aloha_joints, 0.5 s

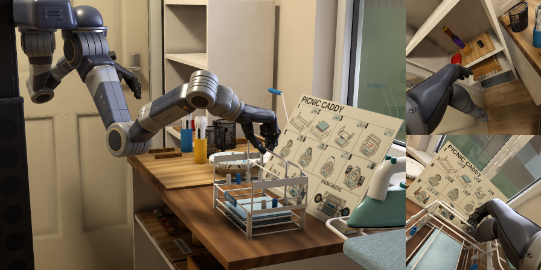R joints 83 47 -7 71 56 -87 -56, 348 -683 184, 34 -8 -94, 93 -13 35, 0, tips 16 38 124, 24 54 125, 7 52 125, -10 43 56, -22 41 51. L joints 69 50 -75 131 38 -98 38, 405 220 177, 0 0 -100, -100 0 0, 96, tips 15 12 123, 21 -106 124, 4 -106 125, -13 -107 122, -28 -104 102. Torso joints 561. Base. Camera -526 -1711 530, 54 81 -23, 83 -55 0
[1.200, 0.874, -1.301, 2.287, 0.656, -1.705, 0.668, 1.00, 0.015, 0.012, 0.123, 0.021, -0.106, 0.124, 0.004, -0.106, 0.125, -0.013, -0.107, 0.122, -0.028, -0.104, 0.102, 1.449, 0.827, -0.121, 1.231, 0.976, -1.513, -0.980, 0.00, 0.016, 0.038, 0.124, 0.024, 0.054, 0.125, 0.007, 0.052, 0.125, -0.010, 0.043, 0.056, -0.022, 0.041, 0.051, 0.561, 0.000, 0.000, 0.000]

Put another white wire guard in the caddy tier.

[1.199, 0.874, -1.301, 2.287, 0.656, -1.705, 0.668, 1.00, 0.015, 0.012, 0.123, 0.021, -0.106, 0.124, 0.004, -0.106, 0.125, -0.013, -0.107, 0.122, -0.028, -0.104, 0.102, 1.445, 0.822, -0.121, 1.225, 0.975, -1.503, -0.987, 0.00, 0.016, 0.048, 0.120, 0.022, 0.050, 0.124, 0.006, 0.045, 0.121, -0.010, 0.043, 0.056, -0.021, 0.041, 0.052, 0.561, 0.000, 0.000, 0.000]
